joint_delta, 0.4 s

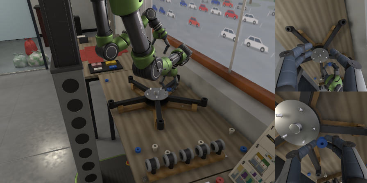R joints -35 16 74 35 -108 67, 417 82 136, 1 -3 -100, 90 -44 2, 19, tips 0 -18 145, 12 17 146, -12 18 147. L joints 21 -4 125 30 -92 138, 448 300 292, 0 0 -100, 86 -51 0, 47, tips 0 32 146, 12 -31 146, -12 -32 146. Torso joints 727. Base. Camera -81 -875 740, 26 83 -50, 95 -32 -3

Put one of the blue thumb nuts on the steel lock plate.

R458541415486515447485t500508498i500494498m500490496 Lt500500500i500500500m500500500 B500500500
